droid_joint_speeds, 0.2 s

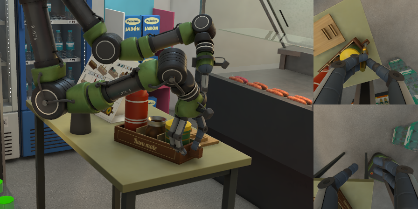R joints 25 6 111 32 -91 133, 503 -350 206, 0 0 -100, -86 -51 0, 32, tips 0 -25 145, 12 24 146, -12 24 146. L joints -14 31 81 39 -101 113, 616 14 247, -2 2 -100, -5 -100 -2, 0, tips 0 9 145, 12 -4 145, -12 -11 146. Torso joints 738. Base. Camera 250 -1530 666, 13 95 -28, 99 -12 5

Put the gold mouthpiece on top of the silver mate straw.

[0.00, 0.01, -0.01, 0.00, 0.00, 0.00, 0.75, 0.000, 0.000, 0.000, 0.000, 0.000, 0.000, 0.000, 0.000, 0.000, 0.00, -0.01, -0.05, -0.01, 0.05, -0.04, 1.00, 0.000, -0.009, -0.005, 0.000, 0.000, 0.000, 0.000, 0.008, -0.004, 0.000, 0.000, 0.000, 0.00]
